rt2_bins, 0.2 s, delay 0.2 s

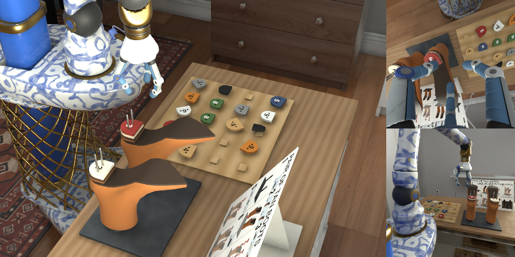R 379 -240 297, 0 -1 -100, 79 62 -1, 55, tips 0 -36 146, 31 18 146, -31 18 147. Base. Camera 882 -1193 1100, -27 70 -66, 94 35 -2

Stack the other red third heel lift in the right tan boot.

0 128 164 99 127 127 81 155 128 128 128 128 128 128 128 128 128 128 128 128
